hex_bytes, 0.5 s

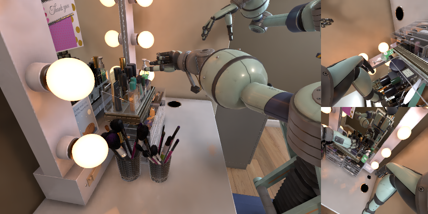R 259 88 803, 1 100 0, -99 1 16, 96, tips 15 -12 123, 21 106 124, 4 106 125, -13 107 122. L -36 166 611, -97 17 16, -16 1 -99, 43, tips 15 -7 124, 15 -86 126, 6 -44 74, -10 -40 66. Camera 482, 0 49 87, 100 -1 0

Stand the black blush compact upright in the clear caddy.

8008008008008008000008008008008008008008008008008008008007247FF4C08028128148E5800800800800800800800800800800800800
